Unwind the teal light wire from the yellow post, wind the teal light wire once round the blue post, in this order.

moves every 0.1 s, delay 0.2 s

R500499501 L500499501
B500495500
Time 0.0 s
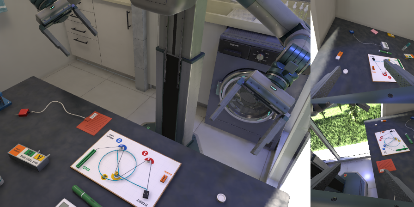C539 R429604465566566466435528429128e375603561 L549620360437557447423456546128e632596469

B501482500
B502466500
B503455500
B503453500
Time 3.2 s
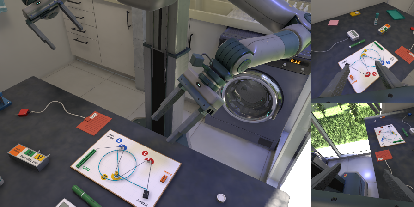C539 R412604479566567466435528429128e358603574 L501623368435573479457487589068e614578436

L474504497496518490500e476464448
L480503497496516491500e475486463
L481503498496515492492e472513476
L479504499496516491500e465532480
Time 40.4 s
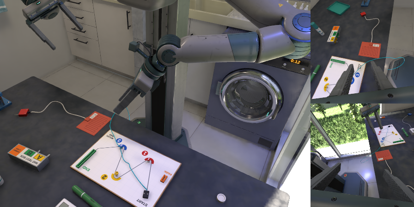C539 R412604479566566466435528429128e358603574 L468632407439579505515505599050e593567403

L502495505502496503500
L500498502
hold
hold
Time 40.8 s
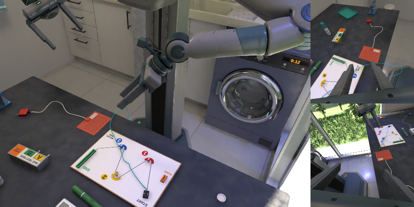C539 R412604479566567466435528429128e358603574 L470629409433574502504500600050e598561405

hold
hold
hold
hold
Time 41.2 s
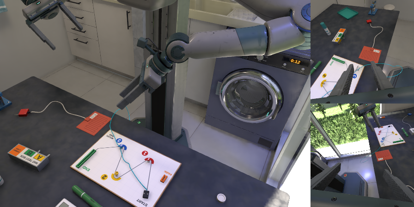C539 R412604479566567466435528429128e358603574 L470629409433574502504500600050e598561405

hold
hold
hold
hold
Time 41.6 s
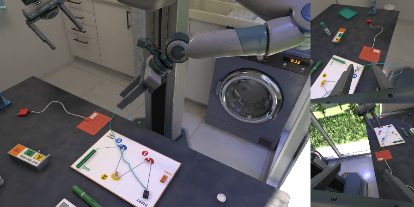C539 R412604479566567466435528429128e358603574 L470629409433574502504500600050e598561405

done
